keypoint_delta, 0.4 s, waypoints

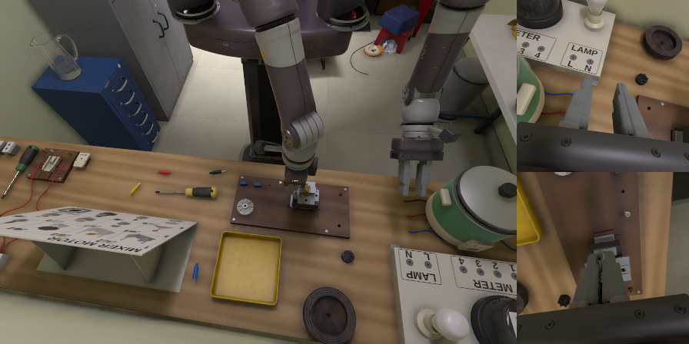R 69 604 309, 1 100 0, 14 0 99, 8. L 343 562 266, -3 63 -78, -100 0 5, 29. Base. Camera 738, -3 87 50, 100 4 0

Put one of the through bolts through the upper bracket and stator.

R503504503500501506498501491 L500500500 B500500500
